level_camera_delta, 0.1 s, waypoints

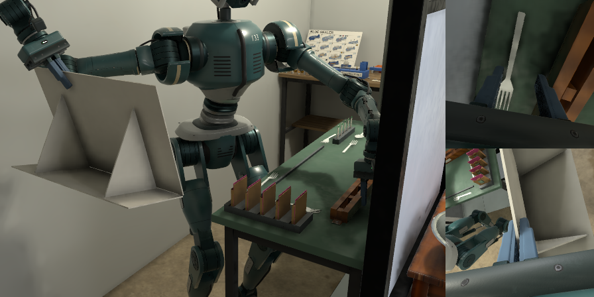R -386 231 1116, 57 81 -12, -54 26 -80, 3. L 424 593 1156, 2 99 -12, -87 8 49, 45. Base. Camera 623, 0 34 94, 100 1 0

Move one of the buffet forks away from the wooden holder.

R500499500500500499497 L501512499499500500500 B500500500
